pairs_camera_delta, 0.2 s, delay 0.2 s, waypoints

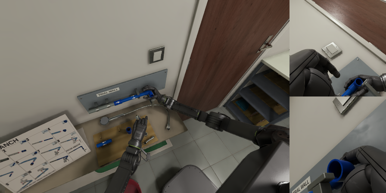R -1 -18 821, -96 12 -25, -7 -98 -21, 36, tips 12 15 104, 20 63 105, 6 63 105, -9 34 54, -18 33 49. L 3 131 692, 20 -41 89, -22 86 45, 23, tips 13 -15 104, 12 -64 105, 6 -36 62, -9 -33 56, -18 -33 50. Base. Camera 826, -2 -59 -81

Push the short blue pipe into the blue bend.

R: position x=+6 y=-1 z=+1 rotation rx=+0.1 ry=+0.0 rz=+0.0 grip=+1 thumb thumb_x=+0 thumb_y=-1 thumb_z=+0 index index_x=+0 index_y=+0 index_z=+0 middle middle_x=+0 middle_y=+0 middle_z=+0 ring ring_x=+0 ring_y=+0 ring_z=+0 little little_x=+0 little_y=+0 little_z=+2 | L: position x=-4 y=+11 z=-4 grip=-8 thumb thumb_x=+1 thumb_y=-8 thumb_z=-1 index index_x=+1 index_y=+6 index_z=+0 middle middle_x=+0 middle_y=+0 middle_z=-1 ring ring_x=+0 ring_y=+0 ring_z=+0 little little_x=+0 little_y=+0 little_z=+0 | base forward=+0 left=+0 turn_left=+0.0
